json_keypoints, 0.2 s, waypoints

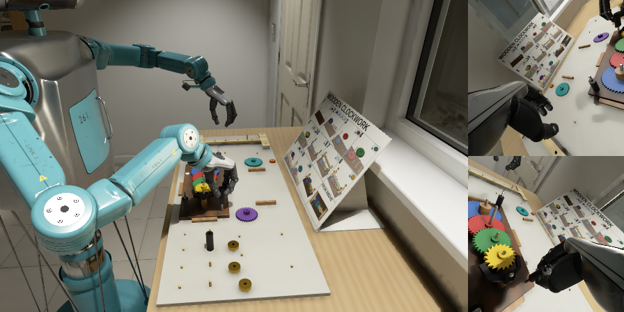R 489 -136 90, 4 4 -100, 86 50 5, 7, tips 15 35 124, 25 59 126, 6 55 125. L 504 272 134, 0 0 -100, -91 42 0, 26, tips 15 -26 124, 24 -67 126, 6 -68 125. Base. Camera 480 -863 564, 5 89 -45, 100 -6 -1
{"right": {"points": [483.9, -140.6, 209.9, 477.1, -143.1, 89.4, 500.6, -129.5, 90.8], "thumb": [15.1, 34.8, 124.3], "index": [24.8, 58.8, 125.9], "middle": [6.1, 55.2, 124.8]}, "left": {"points": [504.4, 272.7, 253.9, 483.4, 281.9, 133.8, 525.5, 262.6, 133.9], "thumb": [15.0, -26.2, 124.1], "index": [24.0, -67.4, 125.6], "middle": [6.0, -67.6, 124.9]}, "base": [0.0, 0.0, 0.000]}

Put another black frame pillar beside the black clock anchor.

{"right": {"points": [484.0, -140.6, 204.1, 480.2, -141.3, 83.7, 497.5, -131.3, 84.8], "thumb": [20.1, 51.8, 118.3], "index": [21.1, 44.3, 120.2], "middle": [6.0, 53.3, 123.7]}, "left": {"points": [504.4, 272.6, 253.8, 483.3, 281.9, 133.8, 525.6, 262.5, 133.9], "thumb": [15.2, -25.6, 124.1], "index": [23.9, -68.2, 125.2], "middle": [6.0, -68.1, 124.9]}, "base": [0.0, 0.1, 0.000]}
